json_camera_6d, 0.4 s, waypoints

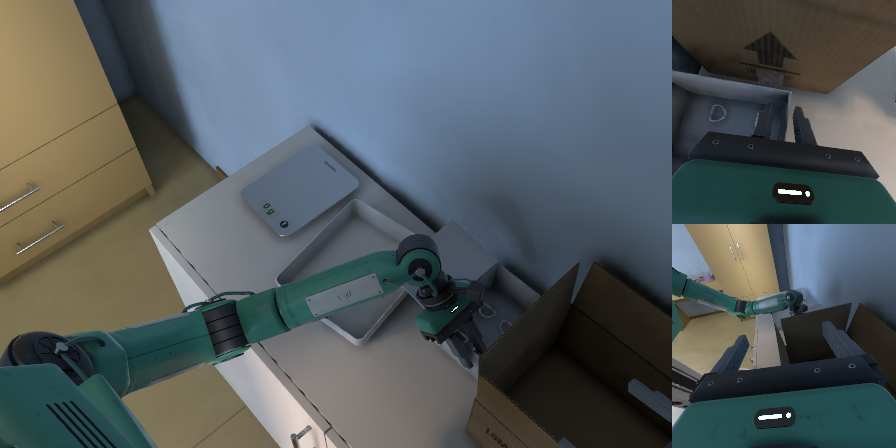R 321 234 828, -54 -44 72, 81 -51 30, 110. L 242 230 1224, 50 82 29, -73 57 -36, 28. Camera 1987, -5 -58 -81
{"right": {"position": [0.321, 0.234, 0.828], "rotation": [-0.233, -0.739, -0.632, 0.809, -0.508, 0.295], "gripper": 0.110}, "left": {"position": [0.242, 0.230, 1.224], "rotation": [0.464, 0.034, -0.885, -0.734, 0.574, -0.363], "gripper": 0.028}}

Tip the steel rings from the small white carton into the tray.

{"right": {"position": [0.321, 0.234, 0.828], "rotation": [-0.235, -0.739, -0.632, 0.809, -0.509, 0.295], "gripper": 0.110}, "left": {"position": [0.242, 0.230, 1.224], "rotation": [0.460, 0.031, -0.888, -0.734, 0.576, -0.360], "gripper": 0.020}}
